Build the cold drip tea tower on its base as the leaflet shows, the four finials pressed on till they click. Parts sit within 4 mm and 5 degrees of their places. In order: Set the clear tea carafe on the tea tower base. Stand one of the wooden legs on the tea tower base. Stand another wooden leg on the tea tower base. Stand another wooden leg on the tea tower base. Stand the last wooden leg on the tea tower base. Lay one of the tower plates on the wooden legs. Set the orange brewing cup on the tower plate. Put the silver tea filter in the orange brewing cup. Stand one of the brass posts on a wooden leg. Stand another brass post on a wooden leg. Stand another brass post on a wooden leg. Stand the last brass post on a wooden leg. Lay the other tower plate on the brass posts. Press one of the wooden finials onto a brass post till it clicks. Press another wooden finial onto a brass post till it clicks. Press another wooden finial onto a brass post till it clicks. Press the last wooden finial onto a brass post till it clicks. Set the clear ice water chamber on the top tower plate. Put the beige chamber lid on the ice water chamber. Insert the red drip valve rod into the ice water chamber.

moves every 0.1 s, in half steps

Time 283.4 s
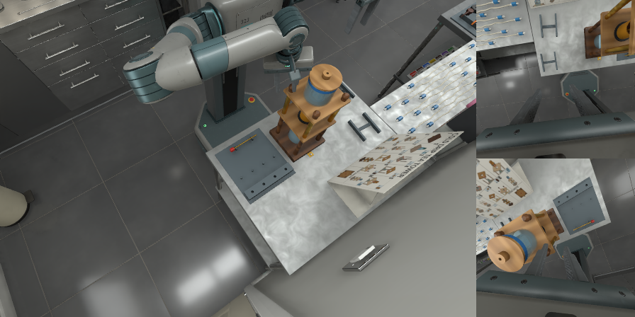C568 R538680382517598514402516507040e446629351 L614686463500600500417500444073e661645529

R423620487524540497500
R424622485524540497500
R424622485524540497500
R425622483523540494500e385600512
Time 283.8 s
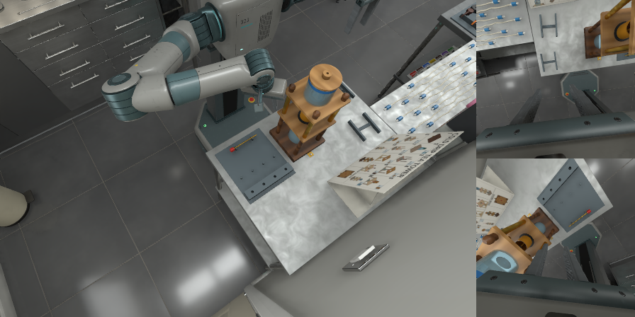C568 R526700379523595523406515531040e427644349 L614686463500600500417500445073e661645529

R427622484523540494500e387598522
R427622484522540496500e387594531
R427622484522540496500e391592540
R427622484522540496500
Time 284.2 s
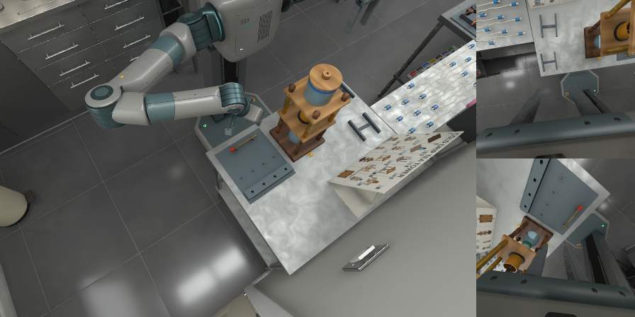C568 R514720376531590529416512553040e408660353 L614686463500600500417500445073e661645529

R428622483522540496500
R428620483522540496500
R431620482522542496500
R434616484522542496500
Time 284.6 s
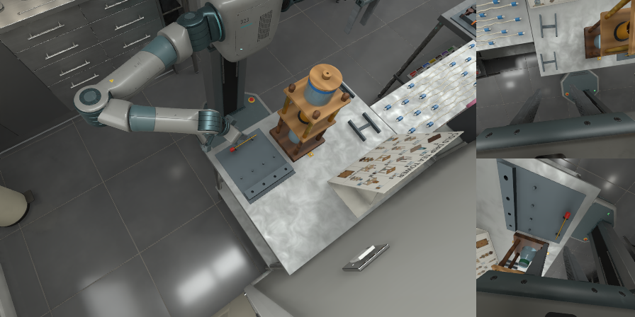C568 R503740373541585533431506572040e392673362 L614686463500600500417500445073e661645529

R446610487517532498500
R457600491512522499500
R474578493
R486556497
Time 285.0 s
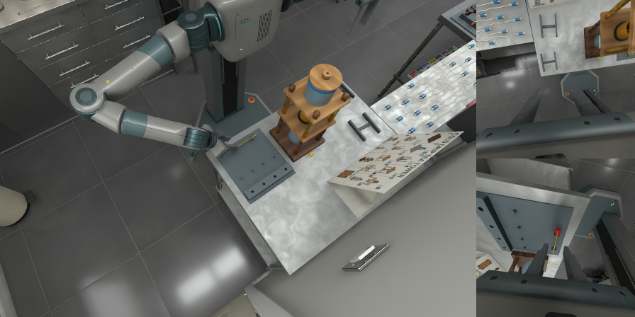C568 R496755371546582533442500581040e385679369 L613686463500600500417500444073e661645528

R494532499
R497518501
hold
hold
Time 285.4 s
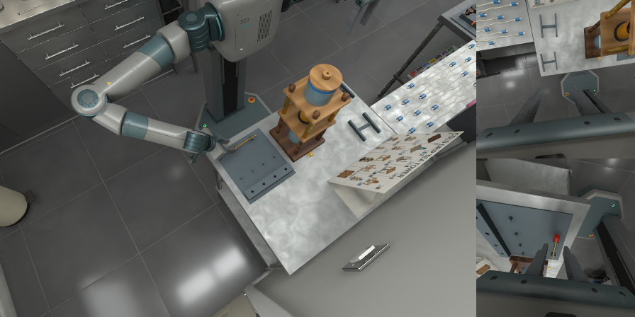C568 R495761371547582533443500582040e385680369 L614686463500600500417500445073e661644528

hold
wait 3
R503498504
hold
R503498504
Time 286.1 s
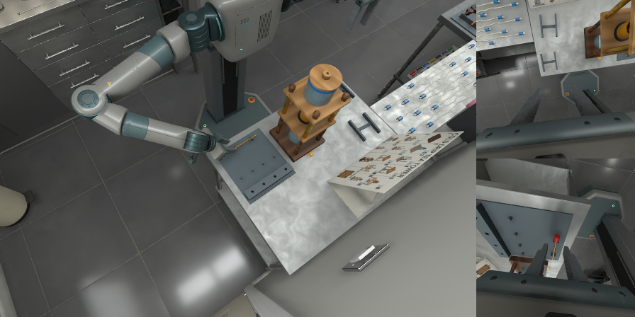C568 R495761371547582533443500582040e385680368 L614686463500600500417500445073e661644528

hold
hold
hold
R501512503
R501526503499502497500
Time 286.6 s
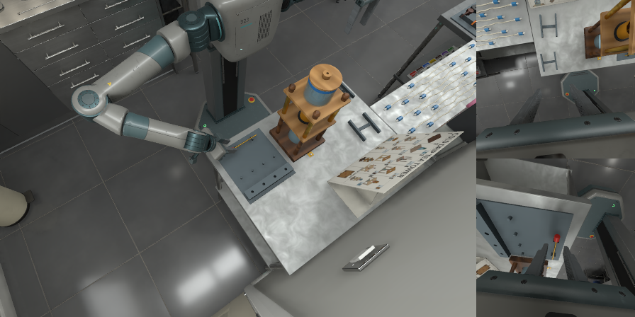C568 R495762371547582533443500582040e385680368 L614686463500600500417500445073e661644528

R500548504e514504487
R498560504
R499556502500500500500
R499544502
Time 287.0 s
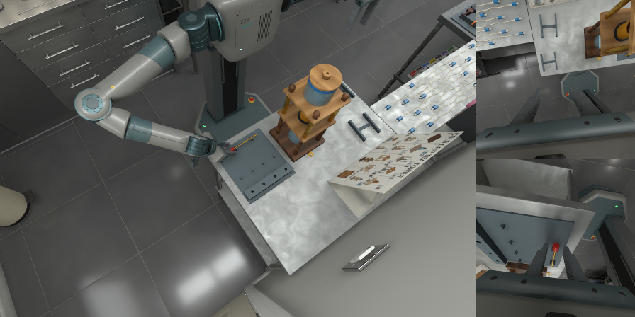C568 R495771371548582533443500582040e387681367 L614686463500600500417500444073e661645528

R499526502
hold
hold
hold
hold
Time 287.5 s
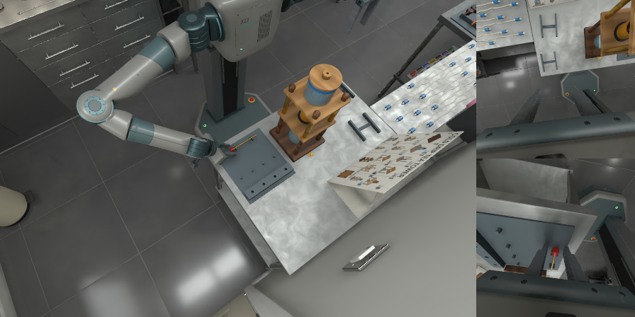C568 R495773371547582533443500582040e388682366 L614686463500600500417500445073e661645528

R499498502500500500469
hold
hold
hold
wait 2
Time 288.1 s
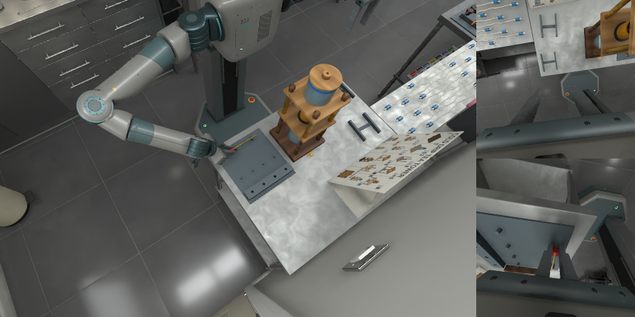C568 R495773371547582533443500582016e388682366 L614686463500600500417500445073e661645528

R499482502
R501462503
R507426504497498501500
R515398506494496499500
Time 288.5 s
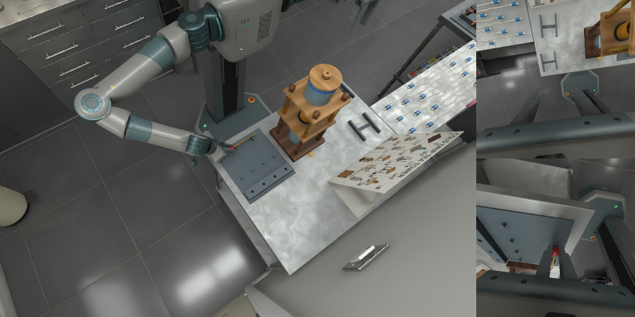C568 R496767371547582532443500582016e387681367 L614686463500600500417500445073e661645528

R525378509484488501500
R533370510475480500500
R539366511470474502500
R543364513468472501500e540452467
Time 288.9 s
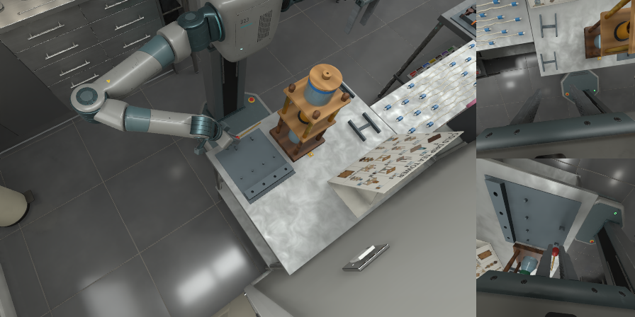C568 R501746372544586526435511575016e387677366 L614686463500600500417500444073e661645528

R545364513467474503500e548440460
R547364513468474501500e560428459
R547364513468474501500e564426459
R547364513468474501500e570420462
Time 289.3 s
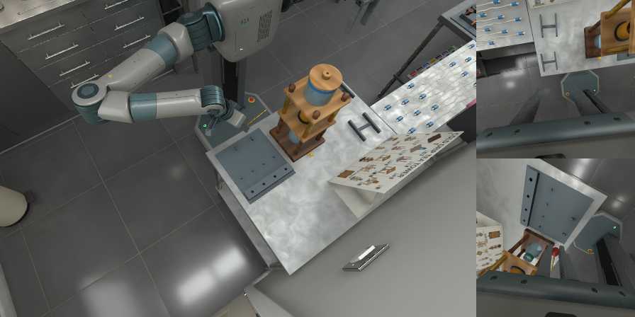C568 R509724374540591515424523561016e396666360 L614686463500600500417500445073e661645528

R546364515468474501500e571414467
R547364513468474501500e577406473
R547362513467474503500e575402478
R547362513467474503500e577398486
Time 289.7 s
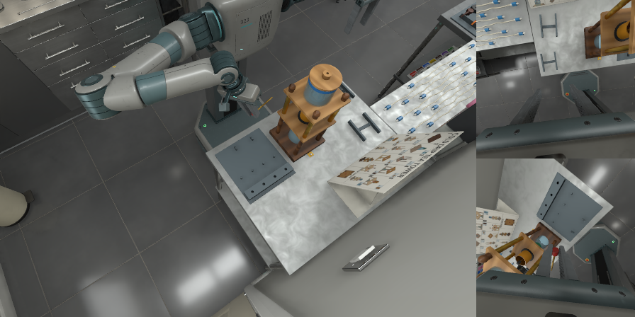C568 R516702376537593504416532545016e408652355 L614686463500600500417500445073e661644528

R547362513467474503500e577398495
R550364513468474501500e576400501
R552366514468474501500e577402509
R553370514468472501500e577406513
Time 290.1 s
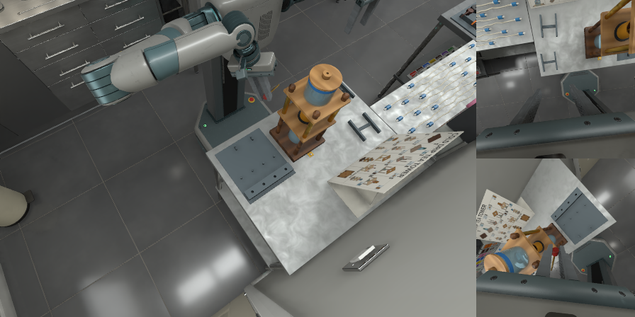C568 R525680378536593492411537526016e420635355 L614686463500600500417500445073e661644528

R553382514465472502500e574410518
R554392513462470503500
R554400513461470502500
R556404514461470502500
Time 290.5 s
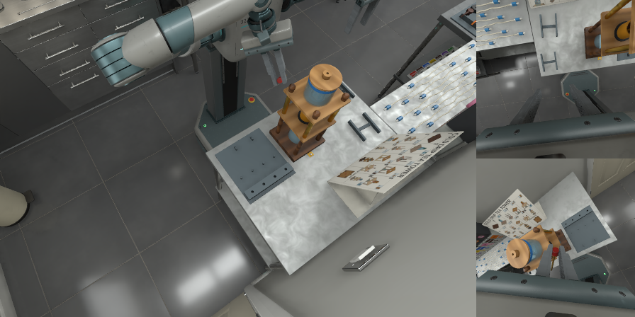C568 R533665379537591481408538505016e432621358 L614686463500600500417500445073e661644528

R558406515459468501500e564434529
R558408515461468502500e562436533
R558406515459468501500
R558406515461470502500
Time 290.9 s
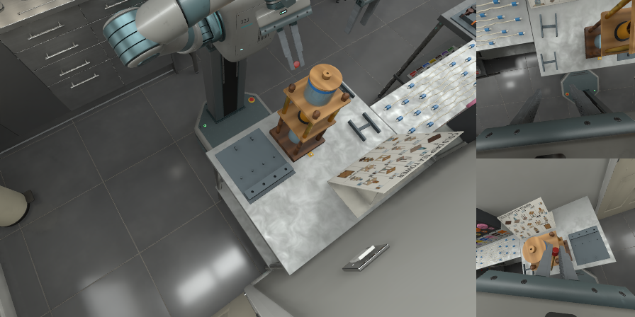C568 R544648382541585467409535478016e442610364 L614686463500600500417500445073e661645528

R560410515461470502500
R560414515461470502500
R561420516459468501500e549460532
R560428515459468501500e543464529
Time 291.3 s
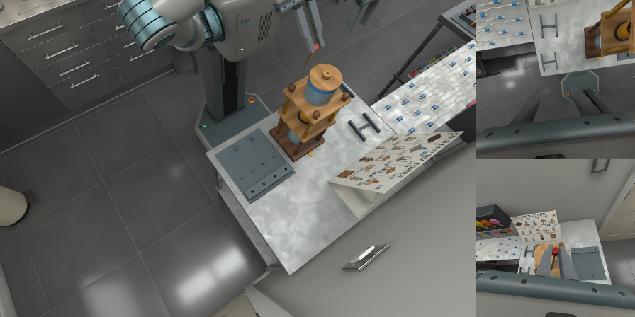C568 R554635384546577456414526455016e451602369 L614686463500600500417500445073e661645528

R559434517460468499500e540470528
R559442517462468500500e541476521
R557452516462468500500
R555460515461468502500
